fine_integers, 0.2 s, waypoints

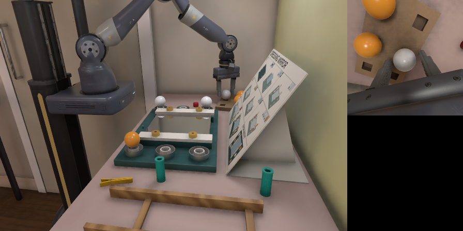R 590 184 52, 0 0 -100, -87 -49 0, 57. Base. Camera 560 -893 375, -19 91 -37, 98 18 -5
59033,18358,5155,-27124,15847,-32,5734,0,0,0

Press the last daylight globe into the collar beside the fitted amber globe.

59112,18332,4446,-27112,15839,-56,5734,-5,7,1
